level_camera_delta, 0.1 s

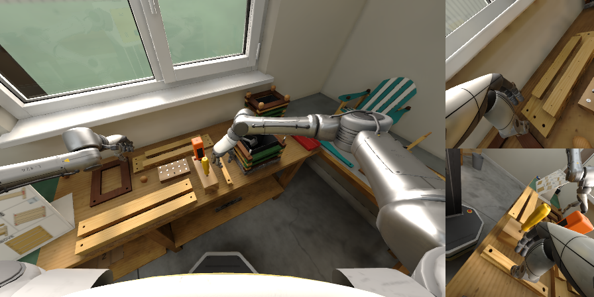R 11 574 413, 10 99 3, -92 10 -38, 29, tips 15 28 134, 25 73 136, 6 73 135, -11 73 131. L -459 561 452, 1 100 -1, 4 -1 -100, 44, tips 14 -21 134, 25 -80 135, 6 -81 136, -11 -82 131. Base. Head 0 49. Camera 674, 0 75 66, 100 0 0

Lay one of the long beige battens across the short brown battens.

R500509499500500500501t500499500i500500500m500500500r500500500 L500500500500500500499t500500500i500500500r500499500 B500500500 E499500
